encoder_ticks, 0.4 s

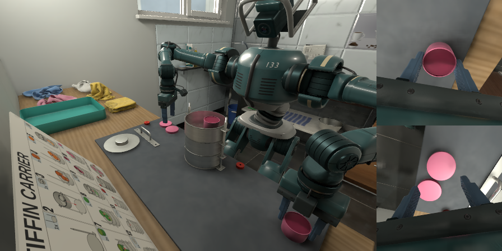R joints 115 63 -118 123 -84 79 -64, 375 -261 76, 0 0 -100, 86 51 0, 77. L joints 97 65 -105 101 -89 82 -144, 450 346 41, 0 1 -100, -1 100 1, 56. Torso joints 345. Base. Camera 815 368 433, -59 -66 -47, -75 66 1
3352,2767,708,3448,1094,2950,1322,77,3152,2788,858,3199,1038,2978,410,56,345,0,0,2048

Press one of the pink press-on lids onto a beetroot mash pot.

3352,2768,708,3449,1094,2950,1322,77,3183,2793,880,3204,1059,3025,409,46,345,0,0,2048
